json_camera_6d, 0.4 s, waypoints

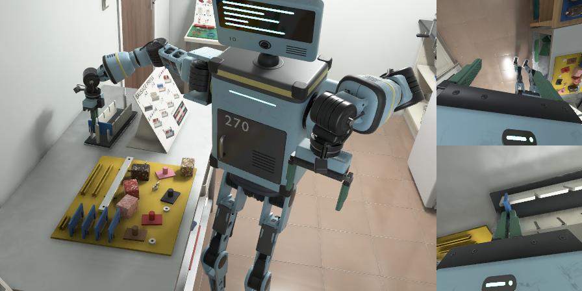R -549 -110 2004, -7 85 52, 21 -50 84, 5. L 218 111 1020, -7 84 54, -85 -33 40, 110. Base. Camera 1130, 7 -84 -54
{"right": {"position": [-0.549, -0.110, 2.004], "rotation": [-0.975, -0.168, 0.146, 0.212, -0.502, 0.838], "gripper": 0.005}, "left": {"position": [0.218, 0.111, 1.020], "rotation": [-0.517, 0.428, -0.742, -0.853, -0.330, 0.404], "gripper": 0.110}, "base": [0.000, 0.000, 0.000]}

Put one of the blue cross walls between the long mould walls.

{"right": {"position": [-0.551, -0.089, 2.019], "rotation": [-0.975, -0.169, 0.144, 0.211, -0.505, 0.837], "gripper": 0.000}, "left": {"position": [0.218, 0.111, 1.020], "rotation": [-0.517, 0.428, -0.741, -0.853, -0.330, 0.404], "gripper": 0.110}, "base": [0.000, 0.000, 0.000]}
